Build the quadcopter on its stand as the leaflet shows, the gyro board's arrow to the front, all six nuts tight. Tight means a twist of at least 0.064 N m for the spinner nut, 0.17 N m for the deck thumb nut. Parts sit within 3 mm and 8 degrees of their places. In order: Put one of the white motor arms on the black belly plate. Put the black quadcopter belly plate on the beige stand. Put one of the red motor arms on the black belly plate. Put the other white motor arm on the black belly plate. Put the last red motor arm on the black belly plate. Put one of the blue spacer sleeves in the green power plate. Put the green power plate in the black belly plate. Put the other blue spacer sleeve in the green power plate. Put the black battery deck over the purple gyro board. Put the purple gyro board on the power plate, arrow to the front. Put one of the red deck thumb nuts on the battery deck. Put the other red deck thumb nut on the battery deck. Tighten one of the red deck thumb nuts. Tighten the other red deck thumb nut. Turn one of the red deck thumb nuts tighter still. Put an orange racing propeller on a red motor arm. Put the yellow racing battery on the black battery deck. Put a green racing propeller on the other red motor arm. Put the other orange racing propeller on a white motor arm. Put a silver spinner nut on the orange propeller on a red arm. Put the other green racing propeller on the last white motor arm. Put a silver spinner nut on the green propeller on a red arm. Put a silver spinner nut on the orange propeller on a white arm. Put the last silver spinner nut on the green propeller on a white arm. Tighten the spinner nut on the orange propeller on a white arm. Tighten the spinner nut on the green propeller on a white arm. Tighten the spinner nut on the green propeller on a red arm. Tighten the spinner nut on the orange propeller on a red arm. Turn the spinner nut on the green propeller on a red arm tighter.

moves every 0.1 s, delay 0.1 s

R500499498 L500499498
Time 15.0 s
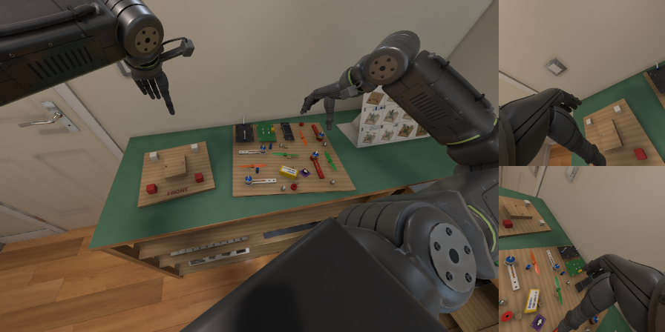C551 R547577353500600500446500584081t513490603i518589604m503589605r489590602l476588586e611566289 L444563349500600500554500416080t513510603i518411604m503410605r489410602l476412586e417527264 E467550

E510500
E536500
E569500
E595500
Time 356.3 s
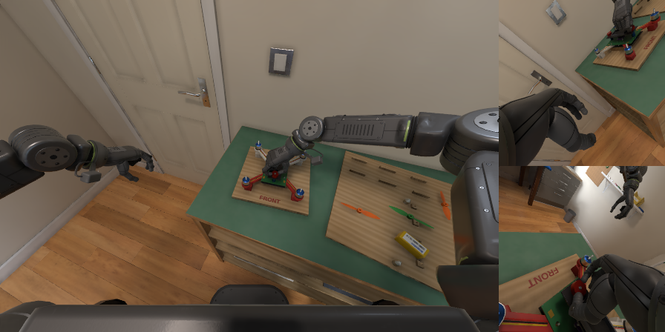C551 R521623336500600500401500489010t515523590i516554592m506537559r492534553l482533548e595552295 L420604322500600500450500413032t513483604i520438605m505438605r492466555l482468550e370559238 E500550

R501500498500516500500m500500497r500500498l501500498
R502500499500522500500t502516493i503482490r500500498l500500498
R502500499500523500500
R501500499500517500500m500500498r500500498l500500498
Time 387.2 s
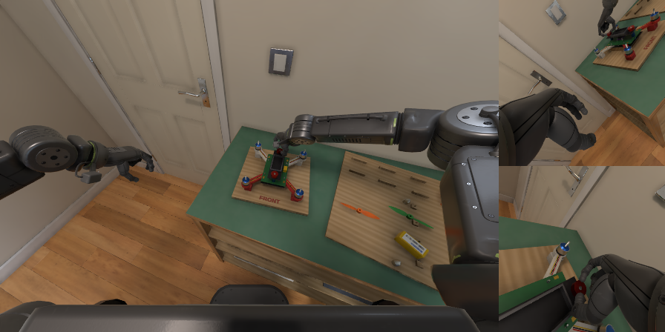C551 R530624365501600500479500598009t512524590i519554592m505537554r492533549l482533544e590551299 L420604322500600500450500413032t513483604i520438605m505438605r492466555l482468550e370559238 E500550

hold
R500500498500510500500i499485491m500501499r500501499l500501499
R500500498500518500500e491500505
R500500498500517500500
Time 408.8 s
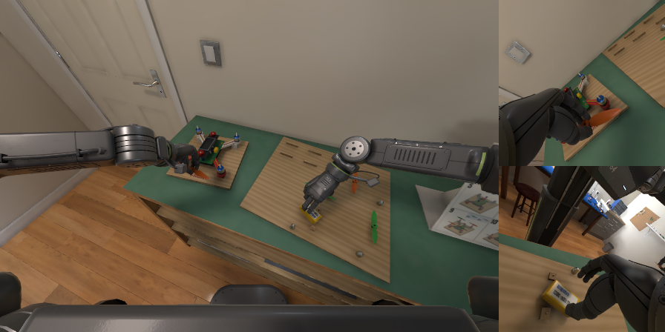C551 R550628308500600500417500445046t513510605i520568606m505569605r492534555l482533549e615554275 L447605326501600500470501404008t513472604i520452606m504450605r491465547l482465543e377547263 E500550

L435499490500499501500
L437499490
L445499491
L457498493500499500500
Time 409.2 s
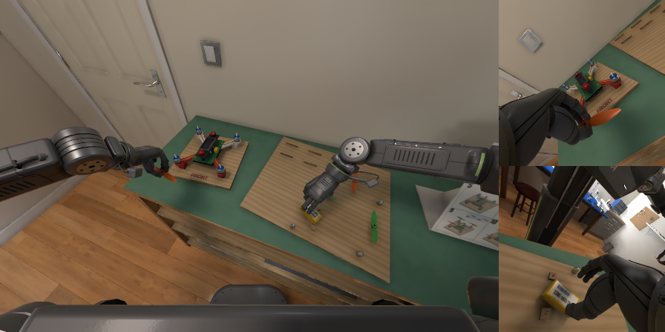C551 R551628309500600500417500445046t513510605i520568606m505569605r492534555l482533549e615554275 L426604323501600501471501404008t513472604i520452606m504450605r491465547l482465543e370557243 E500550

L473499495
R501500500 L486500497
hold
hold
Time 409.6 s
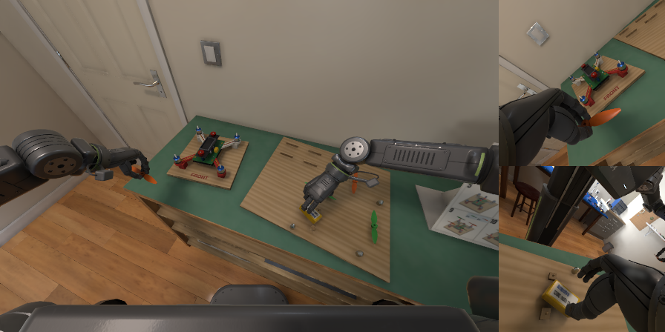C551 R551628309500600500416500445046t513510605i520568606m505569605r492534555l482533549e615554276 L419604322501600501472501404008t513472604i520452606m504450605r491465547l482465543e370560237 E500550

hold
hold
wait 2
R501500499 L502499499
hold
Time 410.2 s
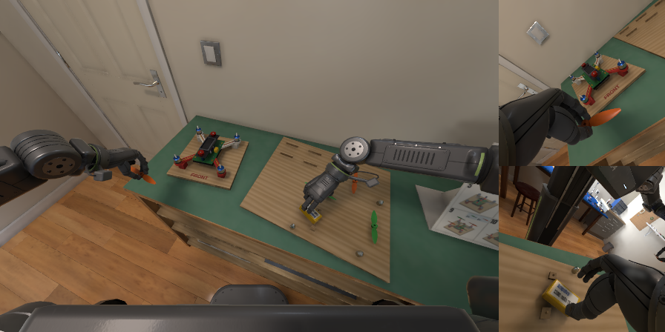C551 R551628309500600500416500445046t513510605i520568606m505569605r492534555l482533549e615554276 L418604322501600501472501404008t513472604i520452606m504450605r491465547l482465543e369560237 E500550

hold
hold
hold
R501506499
R502513499
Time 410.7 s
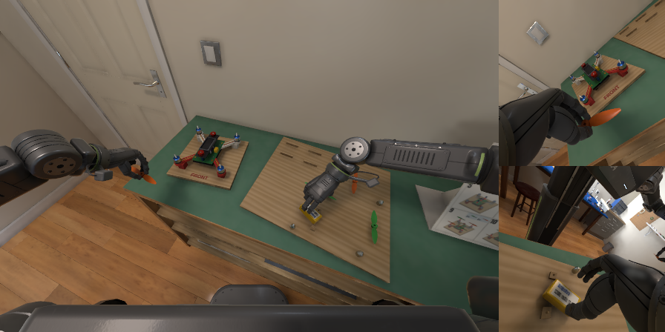C551 R551629309500600500416500445046t513510605i520568606m505569605r492534555l482533549e615554276 L419604322501600501472501404008t513472604i520452606m504450605r491465547l482465543e370560237 E500550

R502517498
R502518498
R501517498
R500516499
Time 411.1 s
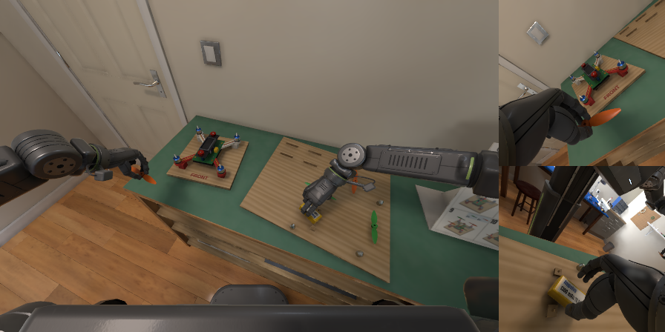C551 R551634309500600500416500445046t513510605i520568606m505569605r492534555l482533549e615557277 L419604322501600501472501404008t513472604i520452606m504450605r491465547l482465543e369560237 E500550

R500514499e497504506
R500513499e496502506 Li498507498r500499500
hold
R500504499
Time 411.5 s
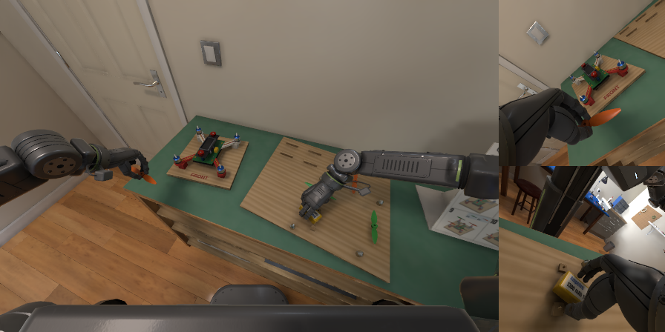C551 R551639309500600500416500445046t513510605i520568606m505569605r492534555l482533549e613558278 L419604322501600501472501404008t513472604i520452606m504450605r491464547l482465543e370560237 E500550

hold
Rt500503500i500497500m500497500
Rt500508500i500492500m500492500
Rt500506500i500494500m500493500
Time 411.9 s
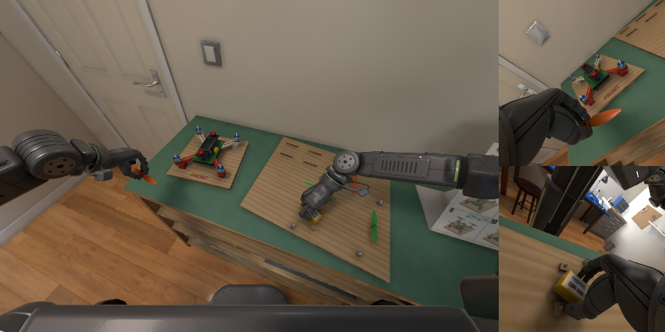C551 R551639309500600500416500445040t513513605i520565606m505566605r492534555l482533549e613558278 L419604322501600501472501404008t513472604i520452606m504450605r491464547l482465543e369560237 E500550

Rt500506499i500497499m500497499
R501499499t500501500i500497500m500499500
Ri500495500m500496500
Rt500499500i500498500
Ri500501500m500495500
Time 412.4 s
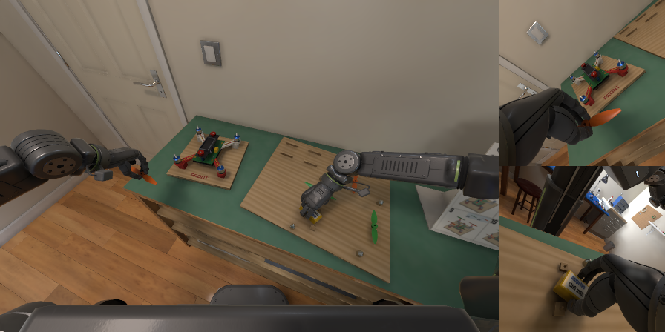C551 R551639309500600500416500445032t513515605i520560606m505560605r492534555l482533549e613558278 L419604322501600501472501404008t513472604i520452606m504450605r491464547l482465543e370560237 E500550

Rt500508499i500497500m500499500
Rt501515497i499493499m500497499r500500498l501500499
Rt501521495i499490498m500494498l501500498
Rm500492497r500500497
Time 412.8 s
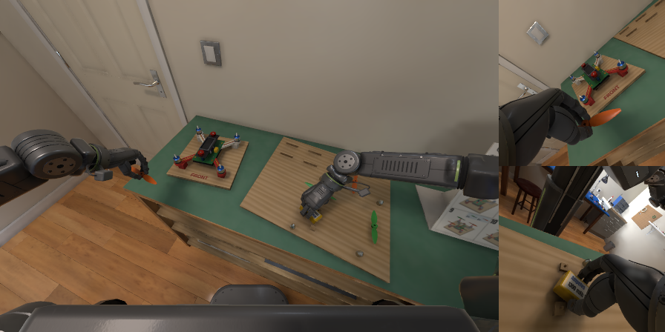C551 R551639309500600500416500445029t513518604i520560606m505560605r492534554l482533549e613558278 L419604322501600501472501404008t513472604i520452606m504450605r491464547l482465543e369560237 E500550

R500499499t501519495i499489497m500491497l501500498
R500493499r500500498l500500498
R500486499r500500498
R500479499
